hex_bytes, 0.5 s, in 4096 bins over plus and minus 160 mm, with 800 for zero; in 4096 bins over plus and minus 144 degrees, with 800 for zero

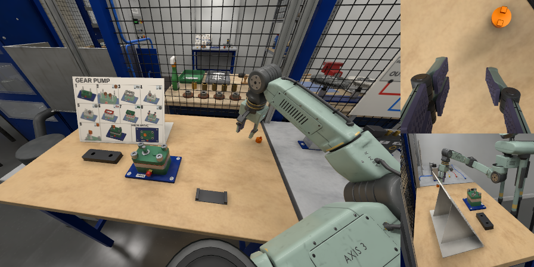R 201 363 464, 5 97 23, 67 13 -73, 46. Base. Camera 1296, 0 63 78, 100 0 0

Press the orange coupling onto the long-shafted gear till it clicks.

B0EA149A079D7708019E5800800800
